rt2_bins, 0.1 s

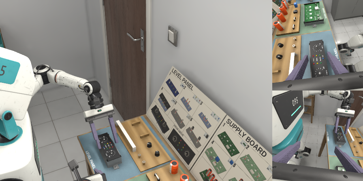R 264 -127 179, -4 79 -61, 100 5 0, 128. L 431 116 67, 6 -61 -79, -100 -9 0, 70. Camera 242 -866 1056, 26 77 -58, 94 -33 -2

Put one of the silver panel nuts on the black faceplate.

0 128 128 128 128 128 128 0 136 123 133 137 130 148 194
